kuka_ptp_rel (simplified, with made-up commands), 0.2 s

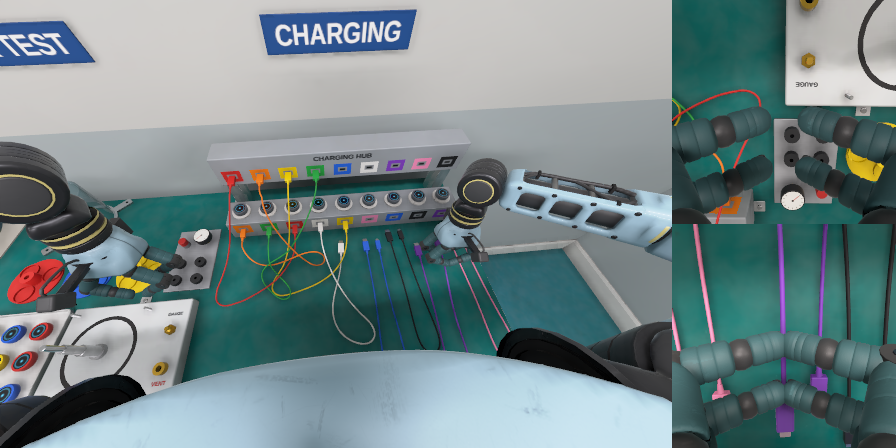R joints 79 77 -96 126 89 -87 -40, 311 -285 828, -25 1 -97, 3 100 0, 0, tips 19 -5 108, 19 5 108, -19 6 109, -19 -6 109. L joints 102 92 -95 140 104 -102 -40, 268 302 945, -20 0 -98, 0 100 0, 14, tips 19 15 109, 19 -15 109, -19 -15 109, -19 15 109. Torso joints 645. Base. Head -6 57. Camera 121 -7 1332, 54 -5 -84, -10 -100 0

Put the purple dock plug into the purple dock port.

R: PTP_REL {A1 0.15, A2 0.21, A3 0.64, A4 -4.42, A5 1.06, A6 -0.27, A7 -4.80}
R: SET_thumb({thumb_x 0.0, thumb_y 0.0, thumb_z -1.2})
R: SET_index({index_x 0.0, index_y -1.1, index_z -1.1})
R: SET_middle({middle_x 0.0, middle_y -1.1, middle_z -1.9})
R: SET_ring({ring_x 0.0, ring_y 1.0, ring_z -1.0})
L: PTP_REL {A1 0.00, A2 -0.05, A3 -0.01, A4 -0.03, A5 0.00, A6 0.01, A7 0.02}
L: GRIP(13.8)
